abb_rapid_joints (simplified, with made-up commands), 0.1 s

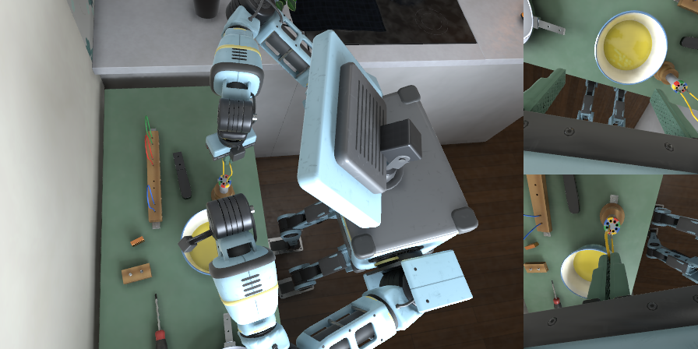R joints 144 43 -102 123 -64 87 -28, 373 -164 1115, 1 0 -100, -97 -25 -1, 2. L joints 117 19 -69 101 -80 111 -96, 428 57 1141, 0 0 -100, 0 -100 0, 110. Torso joints 451. Base. Camera 503 243 1987, -22 -36 -91, -96 22 14
T_ROB_R: MoveAbsJ [144.3,42.9,-101.7,122.7,-64.3,86.6,-28.0], v10, fine, tool0;
T_ROB_R: g_MoveTo 2.1;
T_ROB_L: MoveAbsJ [117.1,19.5,-68.7,100.5,-79.7,111.4,-95.9], v10, fine, tool0;
T_ROB_L: g_MoveTo 110.0;
Set_torso [450.5];
Set_base [0.0,0.0,0.0];

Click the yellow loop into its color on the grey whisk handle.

T_ROB_R: MoveAbsJ [144.3,43.3,-101.7,123.0,-64.5,86.7,-28.1], v20, fine, tool0;
T_ROB_R: g_MoveTo 0.0;
Set_base [-0.2,-0.2,0.0];
